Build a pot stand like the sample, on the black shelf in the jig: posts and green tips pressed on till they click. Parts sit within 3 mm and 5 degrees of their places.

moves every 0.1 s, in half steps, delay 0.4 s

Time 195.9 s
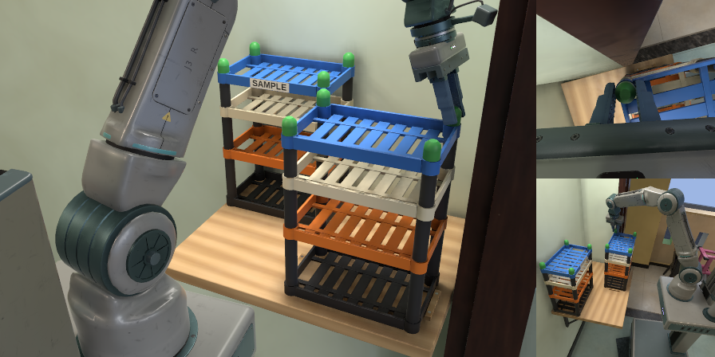C528 R577592471528594479439500421024e493520443

hold
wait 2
R503500505
R499488506
R492470511500500500533
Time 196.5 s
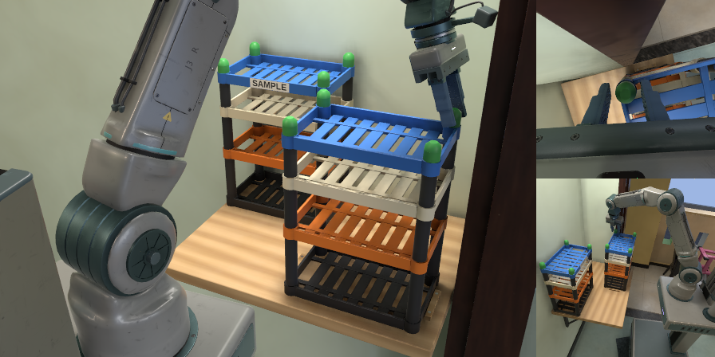C528 R578592471528594479439500421037e493520443

R479448515
R463432516
R446422510
R435418500
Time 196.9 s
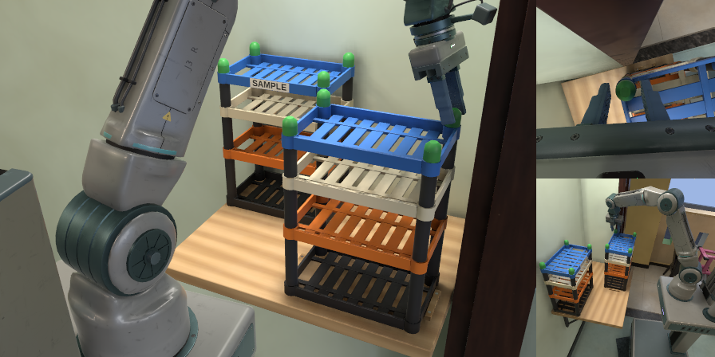C528 R577591472528594479439500421037e492520443

R438426492
R449440492
R467460493
R480478497
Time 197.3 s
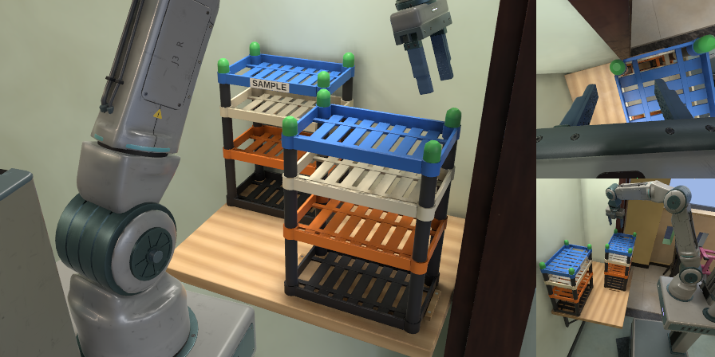C528 R567575474528594479439501420070e486516440

R492492499
hold
hold
hold
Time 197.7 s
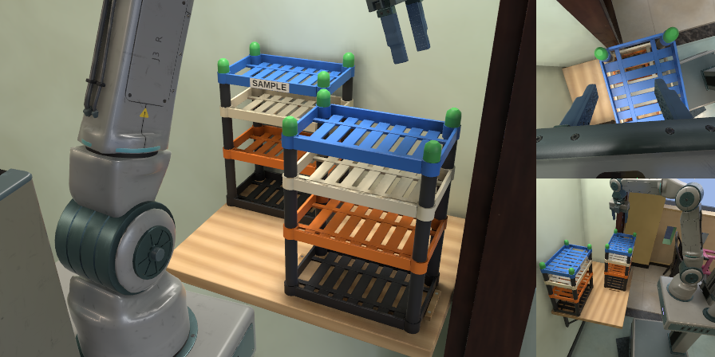C528 R557564471528594479439501420070e478510432

hold
hold
hold
hold
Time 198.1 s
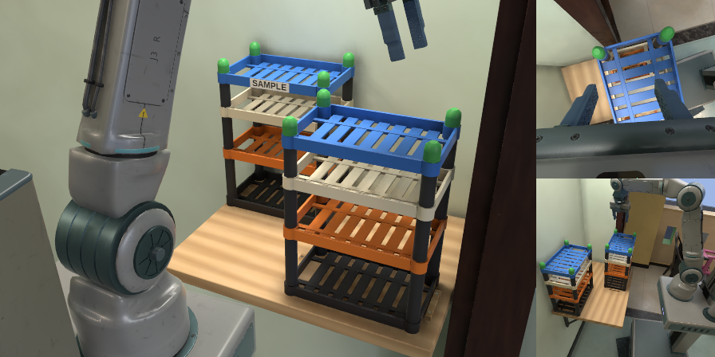C528 R556563471528594479439500421070e477510431

hold
hold
hold
hold
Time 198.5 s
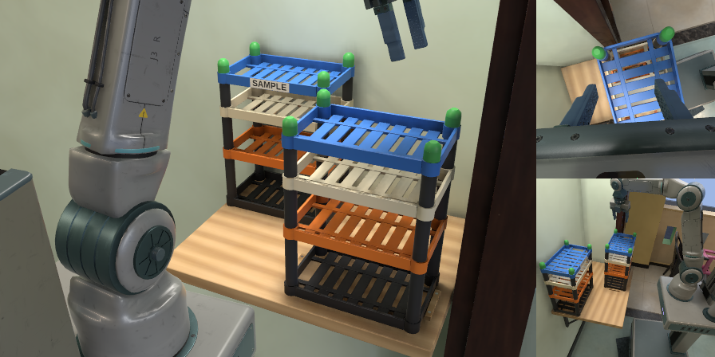C528 R556563471528594479439500421070e477510432

done
